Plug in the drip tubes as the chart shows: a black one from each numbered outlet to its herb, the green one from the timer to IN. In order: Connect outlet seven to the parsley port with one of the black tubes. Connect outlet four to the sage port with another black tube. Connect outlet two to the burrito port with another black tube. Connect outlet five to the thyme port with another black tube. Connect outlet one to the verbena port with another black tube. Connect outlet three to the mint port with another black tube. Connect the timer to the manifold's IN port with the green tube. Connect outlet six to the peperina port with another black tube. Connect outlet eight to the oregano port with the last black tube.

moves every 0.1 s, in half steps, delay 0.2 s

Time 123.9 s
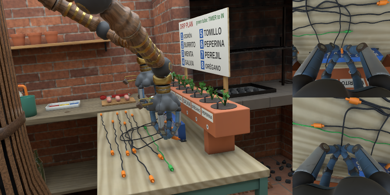C511 R518594512500600500542500591004t500487678i510501677m499511677r489497677e470462442 L505575574507600501421505561025t500523679i523500679m500478679r477500679e442474655

R493522495500516498500m501487493
R491524498498514500500t500510495
R495520497500512500500
R494516499500510500500
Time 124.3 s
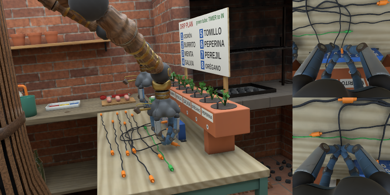C511 R517599510500600500555500583004t500487678i510501677m499511677r489496677e467467442 L505575574507600501421505561025t500523679i523500679m500478679r477500679e442474655

R495510497500508500500
R496504499t500505496i494498495m501493495r506504495
Rt500496499i504498499m501503499r496504499
Rt500491500i512498501m501511501r489504501
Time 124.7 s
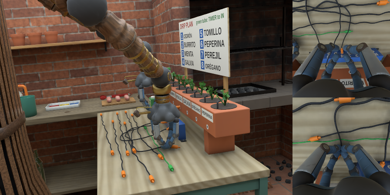C511 R517602510500600500560500580004t500487678i510502677m499511677r489496677e466469442 L505575574507600501421505561025t500523679i523500679m500478679r477500679e442474655

Rt500490501i513498502m501512502r488504502
Ri510499503m501510502r488503503
Rm501504501r495500501
Rt500500501r499500500
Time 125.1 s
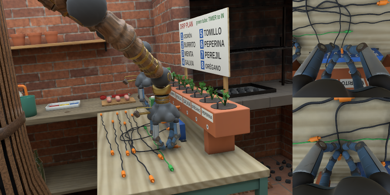C511 R517602510500600500560500580025t500477679i522500678m500522679r478500678e466469442 L505575574507600501421505561025t500523679i523500679m500478679r477500679e443474655

Ri500501500m500499500
Rt500501500r501500500
hold
hold
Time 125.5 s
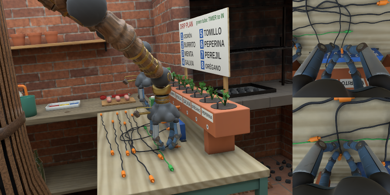C511 R517602510500600500560500580026t500477679i523500679m500523679r476500678e466469442 L505575574507600501421505561025t500523679i523500679m500478679r477500679e442473655

hold
Ri500499500
hold
R498488502
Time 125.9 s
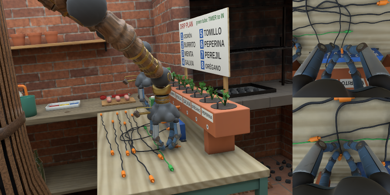C511 R517602510500600500560500580026t500478679i523500679m500523679r477500679e466469442 L505575574507600501421505561025t500523679i523500679m500478679r477500679e442473655

R495476503500502498500
R482472504500512498500
R468476505500524500500e495496487
R464484505500526500500
